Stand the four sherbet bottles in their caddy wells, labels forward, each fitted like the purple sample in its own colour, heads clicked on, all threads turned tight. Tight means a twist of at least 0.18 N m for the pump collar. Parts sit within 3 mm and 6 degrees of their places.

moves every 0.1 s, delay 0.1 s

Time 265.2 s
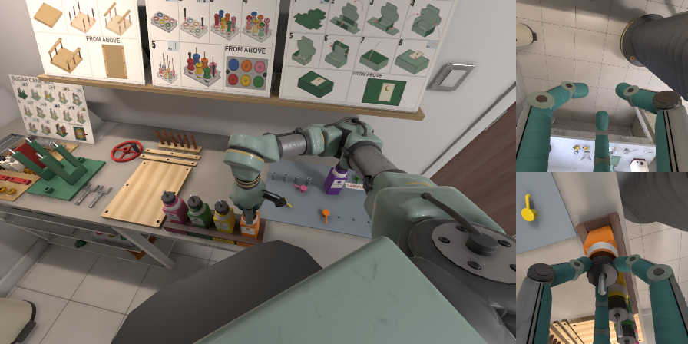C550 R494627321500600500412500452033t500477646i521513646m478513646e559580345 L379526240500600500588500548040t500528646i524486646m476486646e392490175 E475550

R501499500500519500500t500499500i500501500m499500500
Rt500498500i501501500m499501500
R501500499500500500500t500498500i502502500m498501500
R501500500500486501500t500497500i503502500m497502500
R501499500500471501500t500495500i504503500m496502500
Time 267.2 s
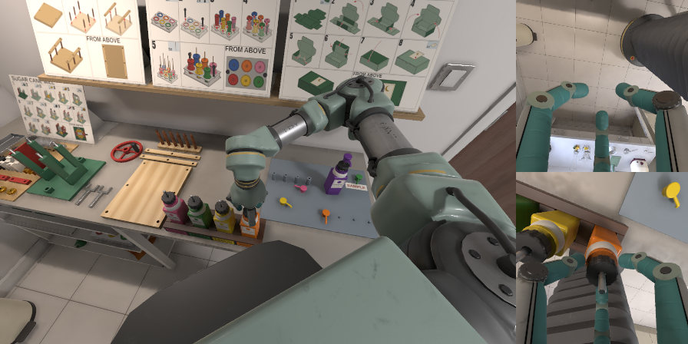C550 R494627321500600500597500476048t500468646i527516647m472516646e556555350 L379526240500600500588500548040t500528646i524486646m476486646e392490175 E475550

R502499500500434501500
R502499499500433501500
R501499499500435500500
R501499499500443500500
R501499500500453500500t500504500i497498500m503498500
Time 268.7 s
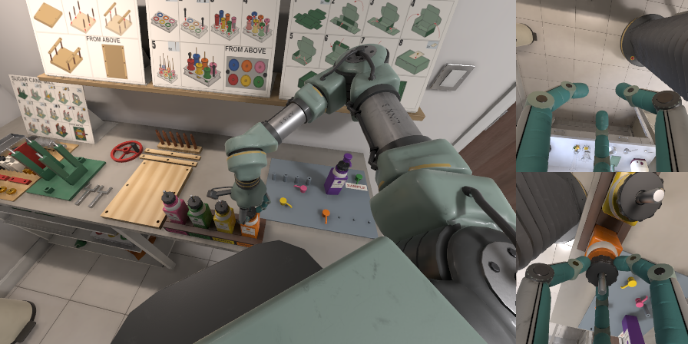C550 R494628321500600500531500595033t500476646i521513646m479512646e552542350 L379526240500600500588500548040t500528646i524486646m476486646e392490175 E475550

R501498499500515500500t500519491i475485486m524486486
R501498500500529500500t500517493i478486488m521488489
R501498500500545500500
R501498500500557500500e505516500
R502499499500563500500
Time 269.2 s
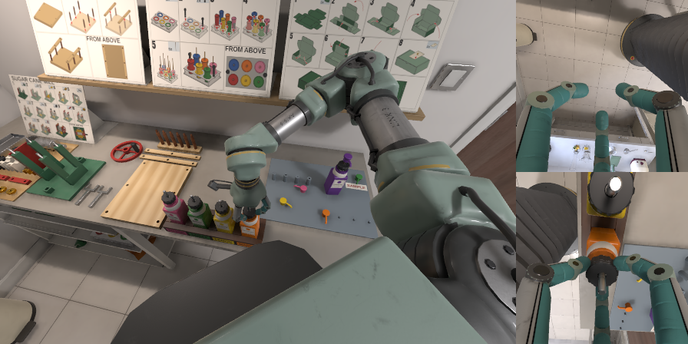C550 R494627321500600500572500570033t500475646i522512646m479512646e554546350 L379526240500600500588500548040t500528646i524486646m476486646e392490175 E475550

R502499499501566500500
R502498499501566500500t500519492i476486487m523487487
R501498499500567500500
R501499499500567500500t500520490i475485485m524486485
R501499500500567500500t500518492i477487488m521488488
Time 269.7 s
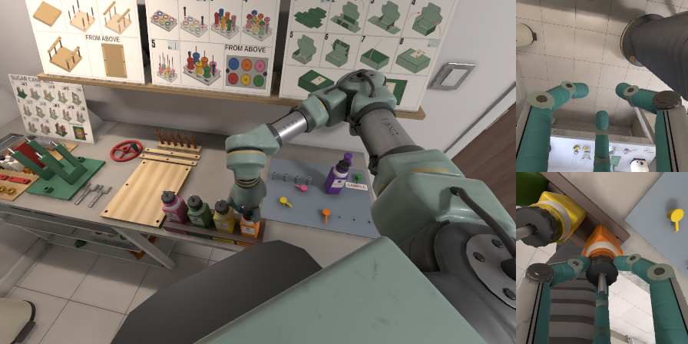C550 R494627321500600500599500486033t500475646i522512646m479512646e556553350 L379525240500600500588500548040t500528646i524486646m476486646e392490175 E475550

R501499499500566500500t500519491i476486486m523487487
R502498499500566500500t500517492i477486487m521487488
R501498499500566500500
R501499499500566500500
R501499499500567500500t500519491i476486486m523487487
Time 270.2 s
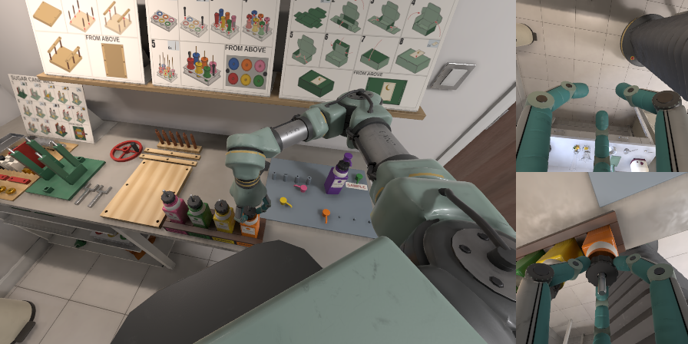C550 R494627321500600500531500405033t500475646i522512646m479512646e558565349 L379525240500600500588500548040t500528646i524486646m476486646e392490175 E475550

R502499499500567500500t500518492i477487488m521488488
R502498499500566500500t500519492i476486487m523487487
R501498499500566500500t500521490i473484484m526485484
R501499499500566500500t500517492i478486487m521488488
R501499500500565500500
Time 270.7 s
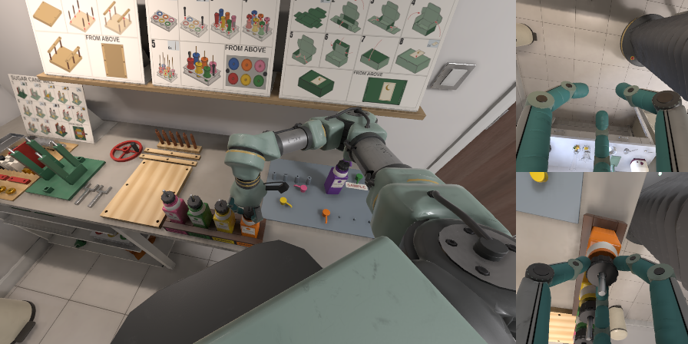C550 R494627321500600500444500417033t500475646i522512646m479512646e559573347 L379525240500600500588500548040t500528646i524486646m476486646e392490175 E475550

R501499500500558500500
R501498499500547500500t500513495i483490492m516490492
R501498499500532500500t500505499i494496498m506497498
R501498499500519500500t500499500i501500500m499500500
Rt500498500i502501500m498501500
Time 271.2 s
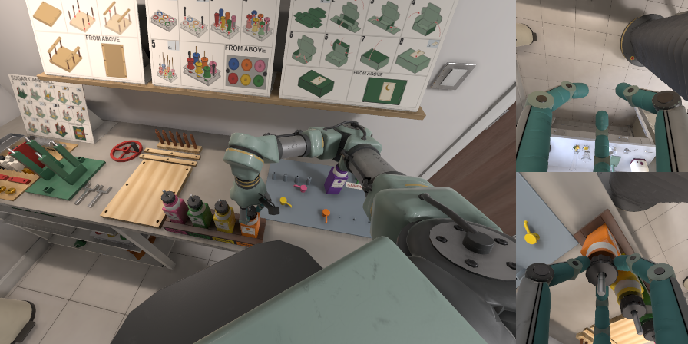C550 R494627321500600500403500477035t500474646i523512646m479513646e559582344 L379525240500600500588500548040t500528646i524486646m476486646e392490175 E475550

R501499499500499500500t500497499i502502499m498501499
R502499499500485500500t500497500i502502500m497501500
R502499499500471500500t500498500m498501500
R502499500500455500500i502501500m498501500
R501499500500443500500t500499500i502501500m498501500
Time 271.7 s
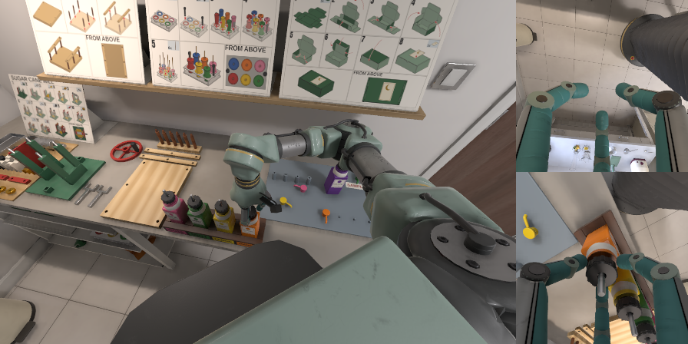C550 R494627321500600500412500453043t500470646i526515646m475515646e559579345 L379525240500600500588500548040t500528646i524486646m476486646e392490175 E475550

R501499500500436500500t500498500
R501499499500434500500m498501500
R501499499500434501500
R501499499500434500500
R501498499500434500500
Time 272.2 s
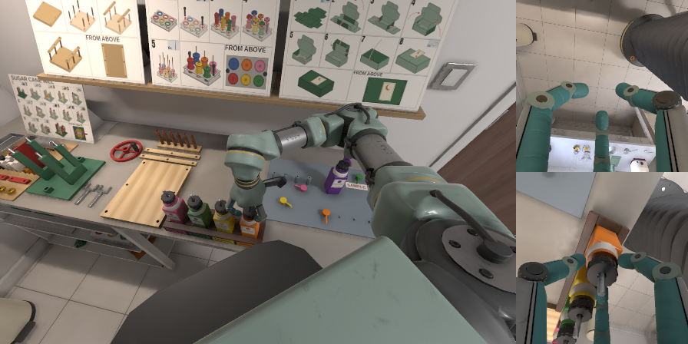C550 R494627321500600500491500400047t500468646i527515646m473516646e559569348 L379525240500600500588500548040t500528646i524486646m476486646e392490175 E475550

R501498499500434500500
R501499499500434500500
R502499500500434500500
R502499500500434500500
R501498500500434500500
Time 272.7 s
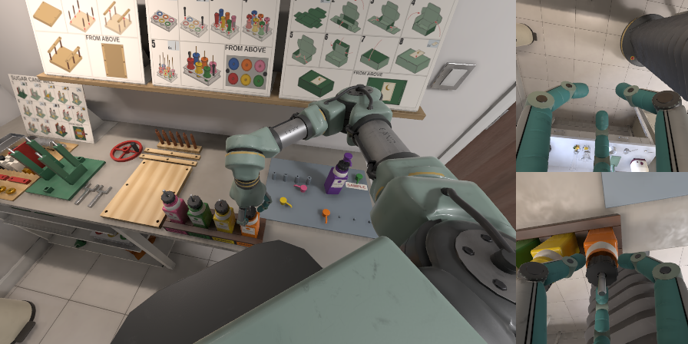C550 R494627321500600500573500432047t500468646i527515646m472516646e557561349 L379525240500600500588500548040t500528646i524486646m476486646e392490175 E475550

R501499499500434500500
R501499499500434500500
R501499499500433500500
R501498499499433500500
R502498500499434500500e494476500
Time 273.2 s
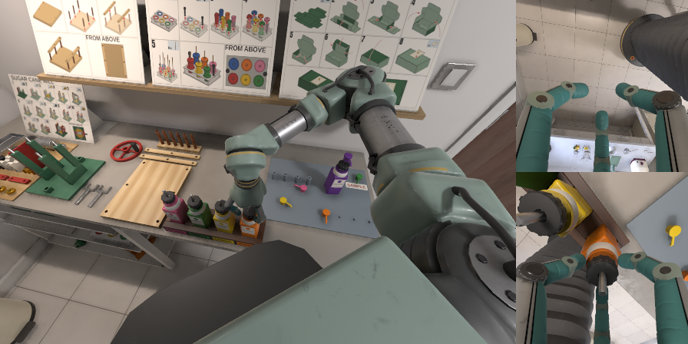C550 R494627321500600501596500526047t500468646i527515646m472516646e555551350 L379525240500600500588500548040t500528646i524486646m476486646e392490175 E475550

R502499500500436500500
R501499500500443500500
R501500499500453500500t500503500i497498500m502498500
R501499499500468500500t500504500i496498500m503498500
R502499499500481500500
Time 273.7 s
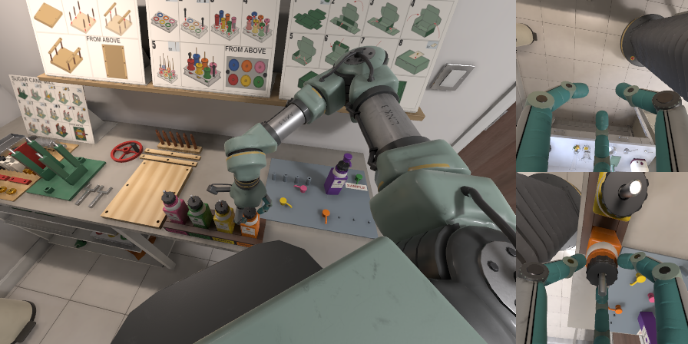C550 R494628321500600500542500591044t500470646i526515646m473515646e552543350 L379526240500600500588500548040t500528646i524486646m476486646e392490175 E475550

R501498499500491501500t500504500i496498500m503498500
R502499500t500504500i496498500m503498500
Rt500504500i499499500m503498500
Rt500501500i499499499m501500500
Rt500510496i486492494m512494495
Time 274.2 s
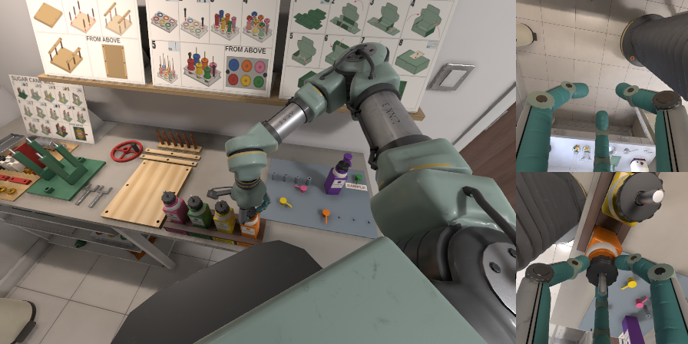C550 R494628321500600500531500595037t500474647i523513647m477513646e552541350 L379526240500600500588500548040t500528646i524486646m476486646e392490175 E475550

R501499499500502500500t500518492i476486487m522488489
R501499499500514500500t500518491i476486487m522487488
R501499499500528500500m521488489
R502499500500543500500
R502499499500554500500t500517493
R502499499500560500500
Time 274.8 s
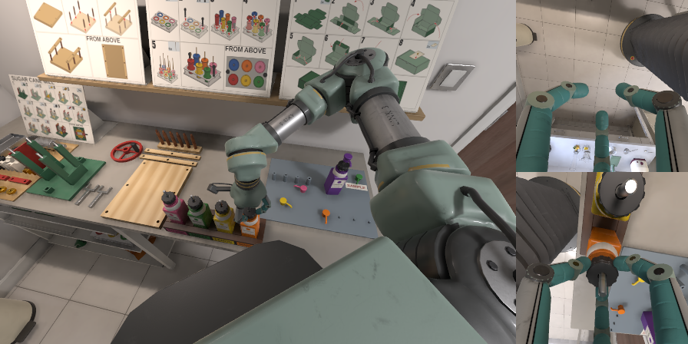C550 R494628321500600500556500583033t500476645i521512646m478513646e553544350 L379526240500600500588500548040t500528646i524486646m476486646e392490175 E475550

R501499499500562500500
R501499499500562500500t500518492i476486487m522487488
R501499500500562500500t500517493i477487488m521488489
R502499499500562500500
R502499499500562500500i478487488
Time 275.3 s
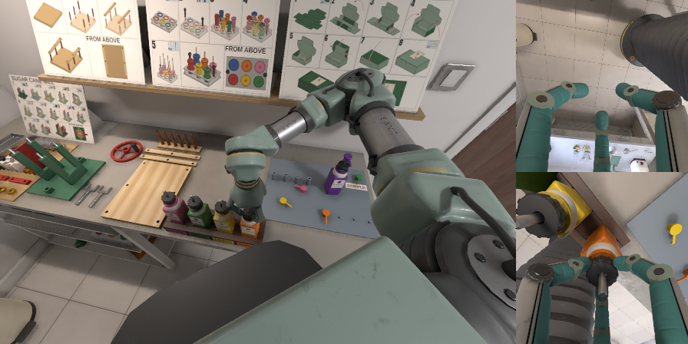C550 R494628321500600500600500505033t500476646i521512646m478512646e556553350 L379526240500600500588500548040t500528646i524486646m476486646e392490175 E475550

R501499499500562500500
R501499499500562500500t500517492e503518498
R501499499500562500500
R501499499500561500500
R501499499500556500500m521488489
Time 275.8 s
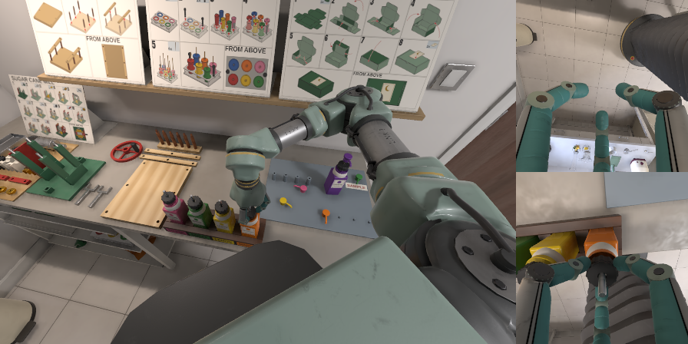C550 R494628321500600500554500416033t500476646i521512646m478512646e558564349 L379526240500600500588500548040t500528646i524486646m476486646e392490175 E475550

R501499499501550500500
R501499499501540500500
R501499499500532500500
R501499499500528500500
R501499500500526501500
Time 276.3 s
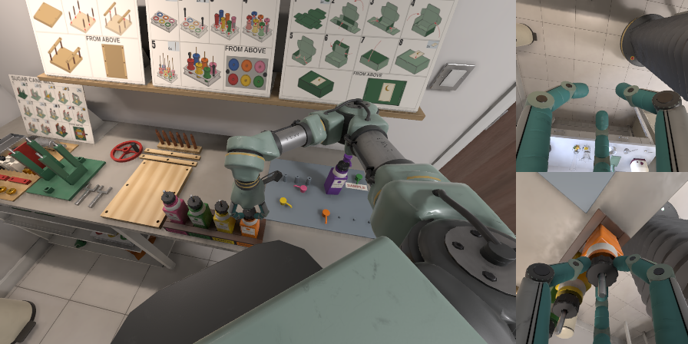C550 R494628321500600500495500400033t500476646i521512646m478512646e558569348 L379526240500600500588500548040t500528646i524486646m476486646e392490175 E475550

R501499499500526500500
R501499500500525500500
R501499499500525500500
R501499499500525500500t500518492i476487487m522486488
R501499499500525500500t500521490i473485484m525484485
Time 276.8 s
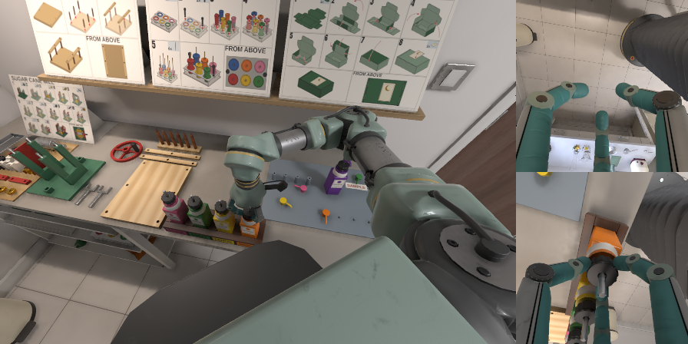C550 R494628321500600500456500410033t500476646i522512646m479513646e559573347 L379526240500600500588500548040t500528646i524486646m476486646e392490175 E475550

R501499499500525500500t500523488i470484481m527482482
R502499499501520500500t500525487i468485479m527481481
R502499499500515500500i466487480m526479482
R501498499500511500500m525478482
R501498499500509501500t500524488i465489480m525477482
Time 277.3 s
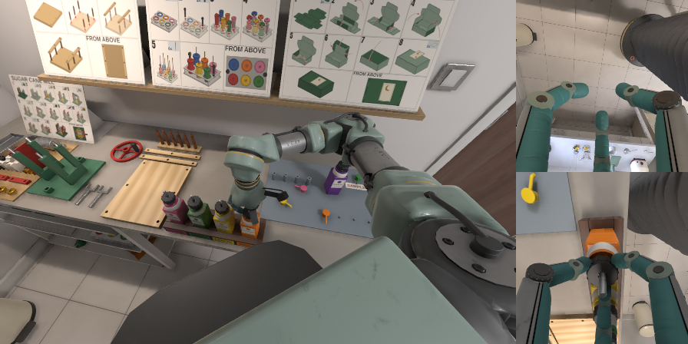C550 R494628321500600500429500430033t500476645i524508646m481515645e559577346 L379526240500600500588500548040t500528646i524486646m476486646e392490175 E475550

R501499499500498500500i464490480m524476482
hold
Ri463492480m524476482
hold
hold
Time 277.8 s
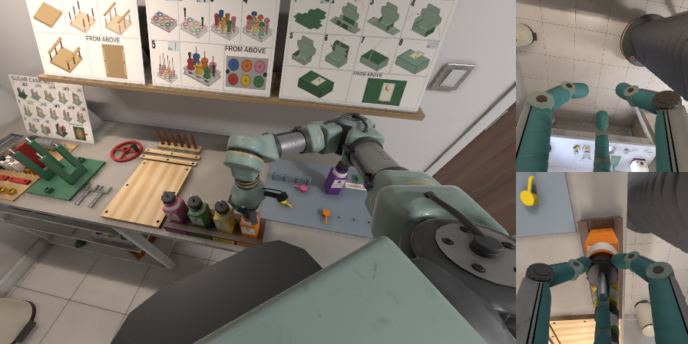C550 R494628321501600500429500430033t500476645i523509646m479514645e559577346 L379526240500600500588500548040t500528646i524486646m476486646e392490175 E475550

Rt500517492i473492487m520484488
Rt500505498i492498497m506495497
Rt500499500i501500500m499500500
Rt500498500i502501500m498500500
Rt500497500i502502500m497501500
Rt500497500i502502500m497501500
Ri502502500
Rt500498500i502503500m498500500
R501497499t500498500i501504500m498499500
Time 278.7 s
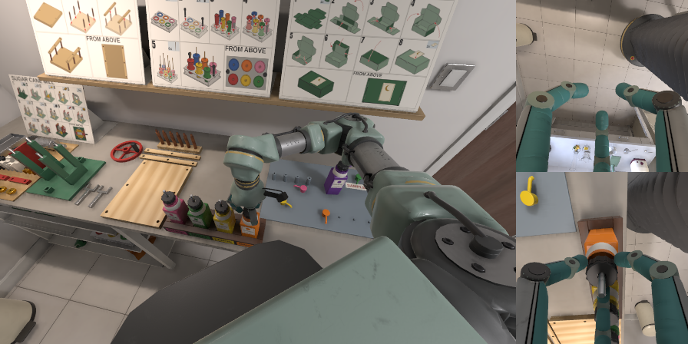C550 R494628321501600500429500430042t500471646i527511646m476517646e559577346 L379526240500600500588500548040t500528646i524486646m476486646e392490175 E475550

R502492499t500498501m498499501
R502485500t500502501i497501501m501498501
R502475500t500506499i490497498m507495498
R503470501t500503500i497500500m502498500
R506475506500498500500t500508497i490495496m510494496
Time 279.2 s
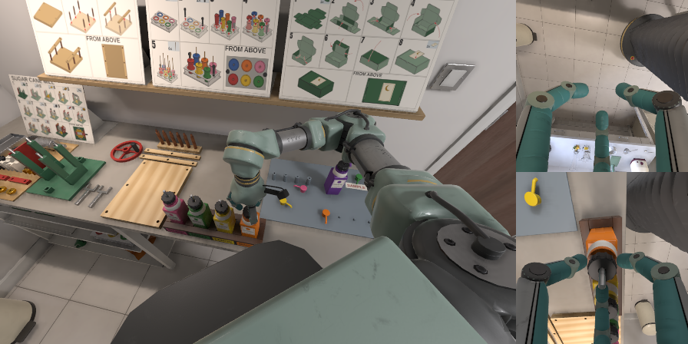C550 R494624321501600500429500430040t500472646i524514646m476514646e558574347 L379526240500600500588500548040t500528646i524486646m476486646e392490175 E475550

R513486513500496500500t500499501i502501501m498501501
R522502523500492500500
R531514530500489501500i505503502
R539524533500486500500
R543529534500485500500t500499500
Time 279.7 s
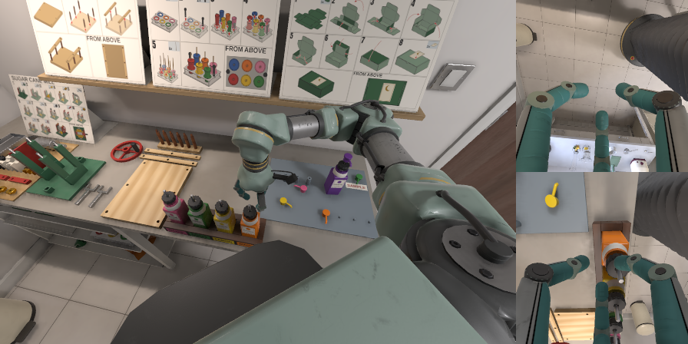C550 R502621330500600500436500423038t500473647i523514646m476513646e573569345 L379526240500600500588500548040t500528646i524486646m476486646e392490175 E475550

R544531533501484500500
R543532533501484501500
R543532533501484500500
R543532533500484500500
R543532533500483500500
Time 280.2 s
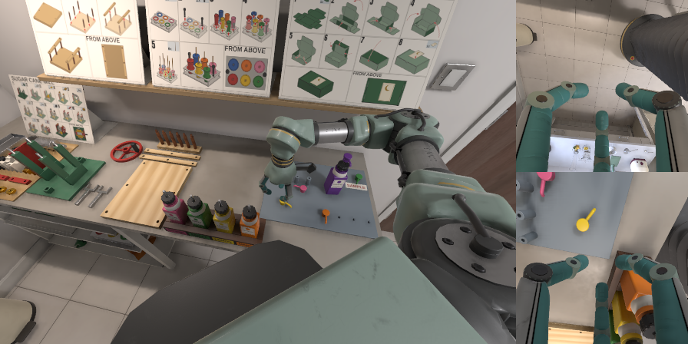C550 R518634343500600500455500411039t500472647i524514646m476514646e589570339 L379526240500600500588500548040t500528646i524486646m476486646e392490175 E475550

R543532533501483500500
R543532533501484500500
R542531533501484500500
R540530531501485500500
R535527527501486500500
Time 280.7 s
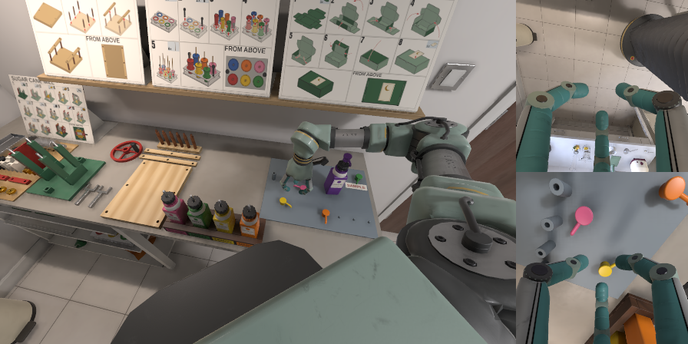C550 R539650360500600500481500402039t500472647i524514646m476514646e600571331 L379526241500600500588500548040t500528646i524486646m476486646e392490175 E475550

R527520520501490500500
R518512514501493500500
R509505507
hold
R501499499500500500500
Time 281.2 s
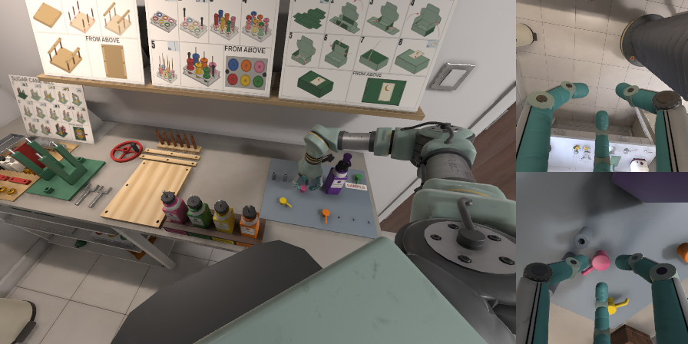C550 R548658368500600500493500400039t500472647i524514646m476514646e602572329 L379526241500600500588500548040t500528646i524486646m476486646e392490175 E475550

R500499499
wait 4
R499498498
hold
hold
hold
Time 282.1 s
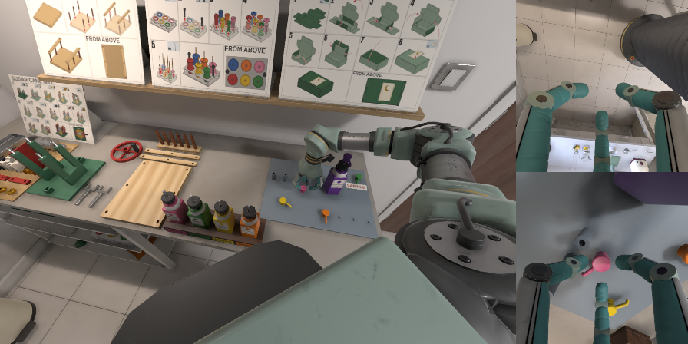C550 R548658368500600500493500400039t500472647i524514646m476514646e602572330 L379526241500600500588500548040t500528646i524486646m476486646e392490175 E475550

R499504500500499500500
R499510500
R499514500
R500514500
hold
